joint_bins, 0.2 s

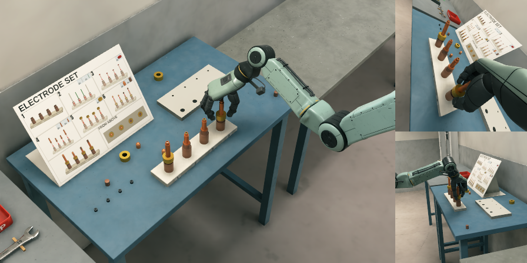R joints 11 27 80 29 -84 -51, 703 -10 91, 0 -1 -100, 73 69 0, 41, tips 19 26 148, 31 86 150, 8 86 150, -13 49 80. Torso joints 734. Base. Camera -47 1037 1402, 43 -52 -74, -77 -63 0

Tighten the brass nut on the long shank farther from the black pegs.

131 147 95 146 106 69 89 128 128 128 128 128 128 128 128 128 128 128 128 128 128 128 128
